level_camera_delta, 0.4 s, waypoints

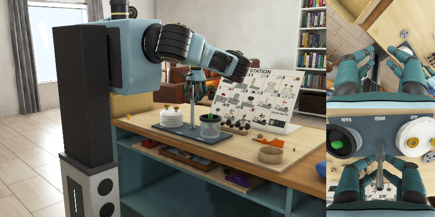R 143 272 1297, -1 100 -1, -67 0 74, 16, tips 18 -17 131, 19 16 131, -19 7 127, -19 -7 128. L -154 102 1501, 0 100 0, 100 0 0, 27, tips 19 22 131, 19 -21 131, -19 -22 131, -19 22 131. Base. Camera 1292, 0 23 97, 100 2 0

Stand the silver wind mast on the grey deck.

R490500506501435499509t500496500i500505500m500508501r500492501 L500500499500502500499t500500500i500500500m500500500r500500500 B500500499
